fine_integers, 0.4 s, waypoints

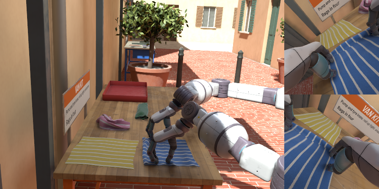R 860 -152 871, 0 0 -100, 100 1 0, 31, tips 22 33 153, 30 84 154, 6 84 154. L 856 81 871, 1 0 -100, -100 0 -1, 30, tips 21 -32 154, 30 -83 154, 6 -83 154. Base. Camera 963 1219 1459, -1 -97 -26, -100 -1 4
85956,-15241,87069,22111,22255,-4,3070,2159,3260,15301,2964,8378,15446,588,8363,15416,85633,8145,87121,-22137,22151,-49,2995,2106,-3238,15357,2971,-8262,15443,601,-8285,15412,0,0,0

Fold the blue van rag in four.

86195,-15284,86866,22106,22241,79,850,2301,5071,14855,2963,7223,15145,589,7769,15263,85856,8134,87041,-22126,22127,-81,1829,2211,-4018,15196,2971,-7956,15394,602,-8062,15410,-6,33,0
